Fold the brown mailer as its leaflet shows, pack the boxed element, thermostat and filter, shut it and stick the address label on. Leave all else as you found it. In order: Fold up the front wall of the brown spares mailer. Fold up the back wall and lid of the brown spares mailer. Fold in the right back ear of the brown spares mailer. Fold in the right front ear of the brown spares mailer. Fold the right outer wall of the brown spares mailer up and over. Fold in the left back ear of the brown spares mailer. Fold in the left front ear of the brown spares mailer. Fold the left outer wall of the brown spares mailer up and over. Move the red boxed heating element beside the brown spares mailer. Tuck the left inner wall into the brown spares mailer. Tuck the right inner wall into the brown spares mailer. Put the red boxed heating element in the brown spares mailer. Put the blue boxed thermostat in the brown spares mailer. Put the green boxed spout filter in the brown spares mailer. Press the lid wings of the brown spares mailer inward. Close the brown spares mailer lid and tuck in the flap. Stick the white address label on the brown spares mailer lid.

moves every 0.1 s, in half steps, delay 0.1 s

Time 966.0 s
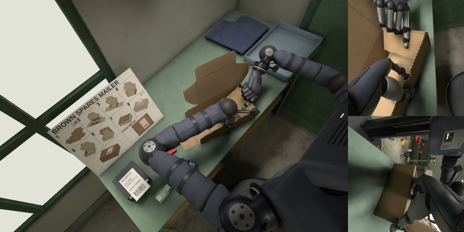C558 R545711399429570494509500400076t518485622i513608622m506543574r490540566l479539559e640687388 L528718366498596473481473406038t519471625i524450624m501386626r492478591l479462593e453663317

R511516502498528497500i507495502
R510516503498526497500 Li499505498
R506514505499516498500t498504501i506495502
Rt499492499
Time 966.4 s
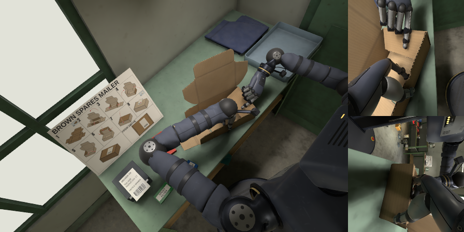C558 R547712399431572506487496401057t516503626i516606623m506543574r490540566l479539559e648688385 L528718366498596472481473406038t519471625i525450624m501386626r492478591l479462594e453663317

Rt500487497i505494502
Rt500488497i504493503
Ri503491503
Ri503490503
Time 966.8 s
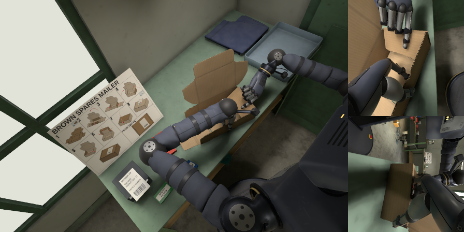C558 R547712399431572506486495401068t515491624i516606623m506543574r490540566l479539559e648688385 L528718366498596473481473406038t519471625i525450624m501386626r492478591l479462594e453663318

Ri503489503
Ri503490503
Ri503489503
hold
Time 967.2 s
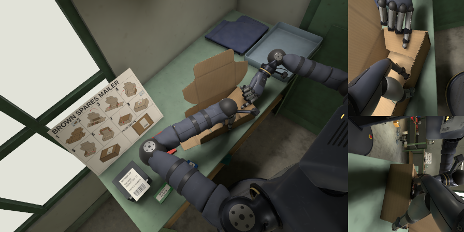C558 R547712399431572506486495401070t515488623i516602625m506543574r490540566l479539559e648688385 L528718366498596472481473406038t519471625i525450624m501386626r492478591l479462594e453663318

R503512508503504498500t500509501i500486503
R506514508498512491500i499491501
R508516507492520486500t500508501i499493501
R508516507491524484500t500506500i501495500e516488498
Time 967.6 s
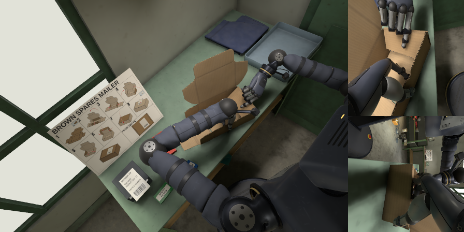C558 R548713399435576509478493403059t515497624i514598625m506544574r490540566l479539559e650687384 L528718366498596472481473406038t519471625i525450624m501386626r492478591l479462594e453663318

R508514504489524483500t500506500i501494500e516486498
R510514503487524482500t500505500e512490499
R508514501487526482500t500505500i501498501e512490499
R507514500488526481500t500505500
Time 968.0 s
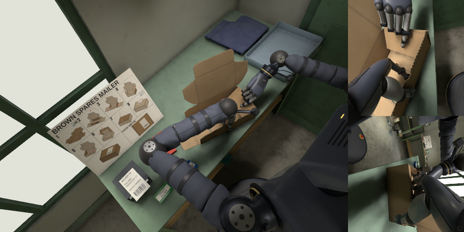C558 R550713399445583512462488408052t515503624i514596625m506543573r490540566l479539559e652685384 L528718366498596473481473406038t519471625i525450624m501386626r492478591l479462594e453663318

R507514500488524481500t500505500
R507516500487524482500t500505500i501498500
R506516498487524482500t500504500i500499500
R506516498485524481500t500504500i500499500
